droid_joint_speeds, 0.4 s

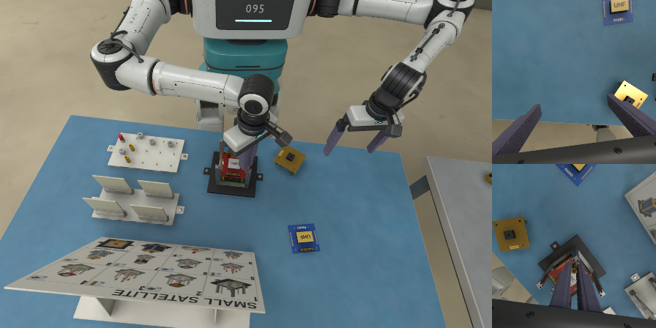R joints 91 18 -86 88 -89 95 37, 470 -43 983, -1 0 -100, 55 -84 0, 11. L joints 109 54 -108 105 100 -85 49, 449 269 988, 0 0 -100, 0 -100 0, 128. Torso joints 387. Base. Camera 834 -138 1603, -50 13 -86, 12 99 8

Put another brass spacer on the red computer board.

[-0.14, 0.01, -0.09, 0.01, -0.13, -0.14, 0.00, 1.00, 0.00, 0.00, 0.00, 0.00, 0.00, 0.00, 0.00, 0.00, 0.000, 0.000, 0.000, 0.000]
